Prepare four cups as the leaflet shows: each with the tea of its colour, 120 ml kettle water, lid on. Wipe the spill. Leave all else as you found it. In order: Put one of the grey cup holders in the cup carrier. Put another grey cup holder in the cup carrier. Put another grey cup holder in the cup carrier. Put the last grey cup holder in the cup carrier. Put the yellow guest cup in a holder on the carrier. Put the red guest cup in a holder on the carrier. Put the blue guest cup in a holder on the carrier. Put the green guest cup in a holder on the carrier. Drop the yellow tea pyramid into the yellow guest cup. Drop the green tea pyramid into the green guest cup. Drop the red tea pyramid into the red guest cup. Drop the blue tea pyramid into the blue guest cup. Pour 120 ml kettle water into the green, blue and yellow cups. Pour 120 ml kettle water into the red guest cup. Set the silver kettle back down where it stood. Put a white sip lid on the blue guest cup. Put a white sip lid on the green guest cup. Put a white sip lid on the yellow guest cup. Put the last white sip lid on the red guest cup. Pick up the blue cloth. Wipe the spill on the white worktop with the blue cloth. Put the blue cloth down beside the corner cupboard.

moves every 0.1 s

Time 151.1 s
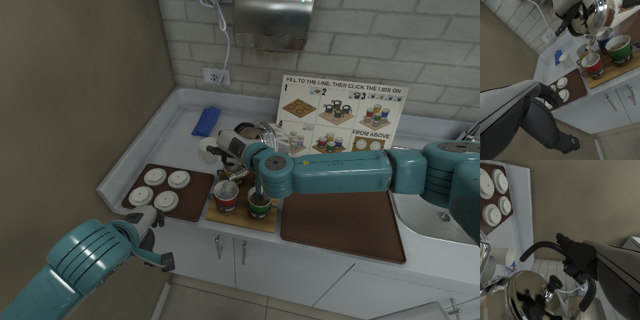C547 R498607368508548587410466527000t564596579i522542559m505544553e585572307 L455625303500600500513500401071t515496624i524410626m507410625e408606234 E488547

R500499500
hold
hold
R499499499501500498500
R498499498502500497500
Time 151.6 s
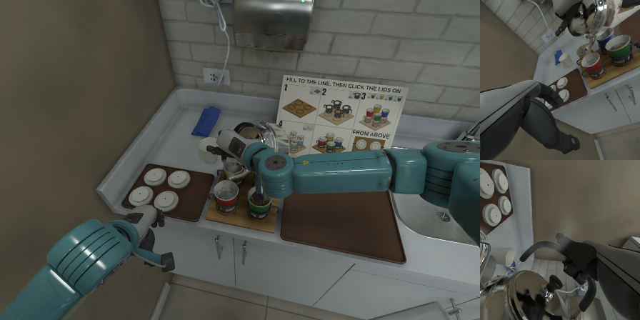C547 R498607368509548587410466527000t564596579i522542559m505544553e585572307 L455625303500600500513500401071t515496624i524410626m507410625e408606234 E488547

R498499498
hold
hold
hold
hold
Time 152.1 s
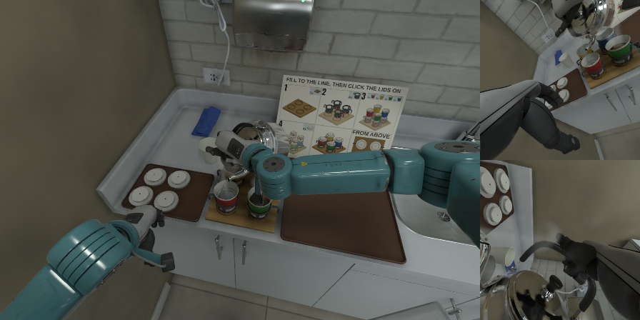C547 R497607368509547588409467527000t564596579i522542559m505544553e584572307 L455625303500600500513500401071t515496624i524410626m507410625e408606234 E488547

hold
hold
hold
hold
hold
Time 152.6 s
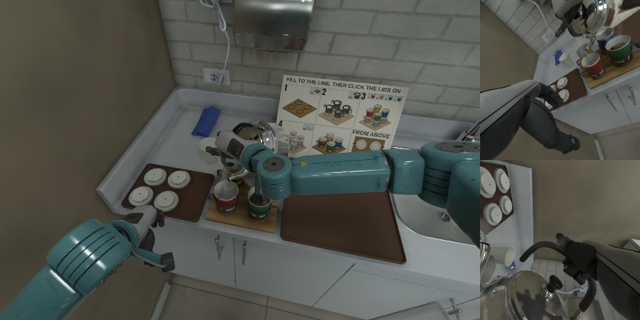C547 R497607368509547588409467527000t564596579i522542559m505544553e585572307 L455625303500600500513500401071t515496624i524410626m507410625e408606234 E488547

hold
hold
hold
hold
R500498500
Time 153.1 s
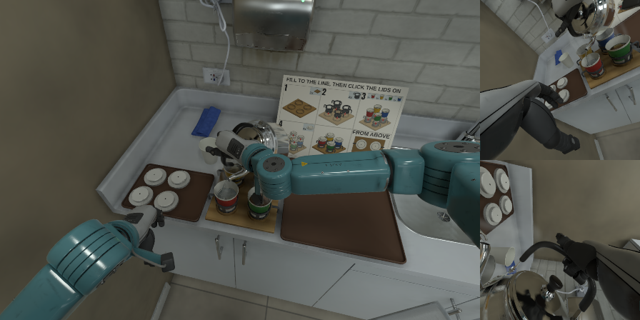C547 R497607368509547588409467527000t564596579i522542559m505544553e585572307 L455625303500600500513500401071t515496624i524410626m507410625e408606234 E488547

R504495502497500503500
R508491505494500507500e511491500
R513489507492502510500e514490499
R516490507491505511500e514493497
R518492505492509510500e511497496
